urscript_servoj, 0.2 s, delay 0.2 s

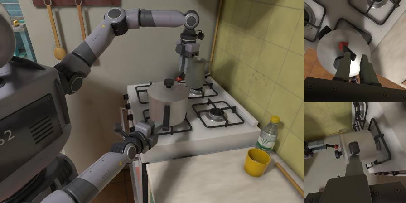R joints 73 -17 -96 68 53 -5 112, 368 342 225, 8 98 -20, -2 -20 -98, 0. L joints -15 124 1 65 126 -92 -141, 375 607 354, -2 0 -100, 85 -52 -2, 24. Torso joints 431. Camera 611 -207 708, -37 76 -53, 90 44 1
servoj([1.2729, -0.2975, -1.6800, 1.1881, 0.9316, -0.0837, 1.9634]) # right
rq_move(255) # right
servoj([-0.2618, 2.1698, 0.0211, 1.1426, 2.2046, -1.5982, -2.4575]) # left
rq_move(191) # left
set_torso([0.431])

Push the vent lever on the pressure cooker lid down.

servoj([1.2733, -0.2977, -1.6816, 1.1875, 0.9324, -0.0821, 1.9635]) # right
servoj([-0.2639, 2.1678, 0.0235, 1.1405, 2.2047, -1.5934, -2.4578]) # left
rq_move(255) # left
